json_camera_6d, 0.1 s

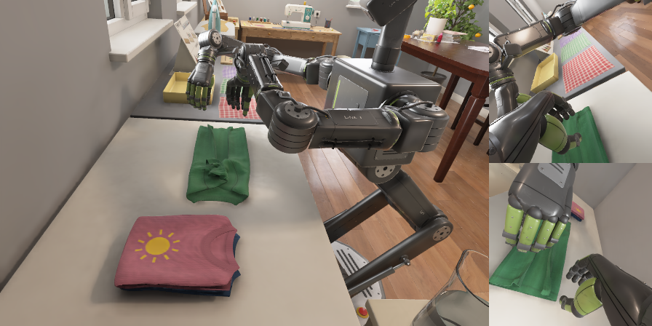R -139 -207 1074, -8 85 52, -19 50 -85, 34, tips 15 22 124, 21 71 125, 4 72 125, -13 72 121, -28 74 109. L -4 -181 1021, -8 85 53, 24 53 -82, 34, tips 15 -22 124, 21 -71 125, 4 -71 125, -13 -72 122, -27 -74 109. Base. Camera 495, 7 -85 -52
{"right": {"position": [-0.139, -0.207, 1.074], "rotation": [0.979, 0.162, -0.126, -0.191, 0.495, -0.847], "gripper": 0.034, "thumb": [0.015, 0.022, 0.124], "index": [0.021, 0.071, 0.125], "middle": [0.004, 0.072, 0.125], "ring": [-0.013, 0.072, 0.121], "little": [-0.028, 0.074, 0.109]}, "left": {"position": [-0.004, -0.181, 1.021], "rotation": [0.968, -0.062, 0.242, 0.238, 0.527, -0.816], "gripper": 0.034, "thumb": [0.015, -0.022, 0.124], "index": [0.021, -0.071, 0.125], "middle": [0.004, -0.071, 0.125], "ring": [-0.013, -0.072, 0.122], "little": [-0.027, -0.074, 0.109]}, "base": [0.000, 0.000, 0.000]}

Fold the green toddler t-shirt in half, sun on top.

{"right": {"position": [-0.140, -0.186, 1.080], "rotation": [0.983, 0.148, -0.104, -0.165, 0.499, -0.851], "gripper": 0.034, "thumb": [0.015, 0.022, 0.124], "index": [0.021, 0.071, 0.126], "middle": [0.004, 0.072, 0.125], "ring": [-0.013, 0.072, 0.121], "little": [-0.028, 0.074, 0.109]}, "left": {"position": [-0.007, -0.171, 1.049], "rotation": [0.974, -0.049, 0.220, 0.213, 0.528, -0.822], "gripper": 0.035, "thumb": [0.015, -0.022, 0.124], "index": [0.021, -0.072, 0.125], "middle": [0.004, -0.072, 0.125], "ring": [-0.012, -0.072, 0.122], "little": [-0.027, -0.074, 0.109]}, "base": [0.000, 0.000, 0.000]}
